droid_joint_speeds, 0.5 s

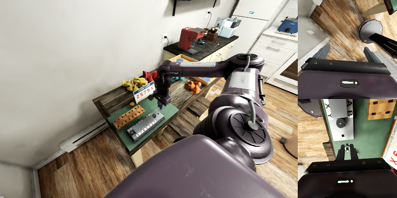R joints 98 82 -113 109 -76 -4 28, 388 -407 95, 0 -1 -100, 100 -2 0, 16. L joints 154 38 -143 102 -76 44 89, 468 274 367, 0 0 -100, -74 -67 0, 110. Torso joints 840. Base. Head -42 48. Camera 114 -54 660, 50 -45 -74, -67 -75 0

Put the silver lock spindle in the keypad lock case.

[-0.05, -0.03, 0.01, 0.16, 0.02, -0.06, 0.18, 1.00, 0.00, 0.00, 0.00, 0.00, 0.00, 0.00, 0.00, 0.00, 0.000, 0.000, 0.000, 0.000, 0.00, 0.00]
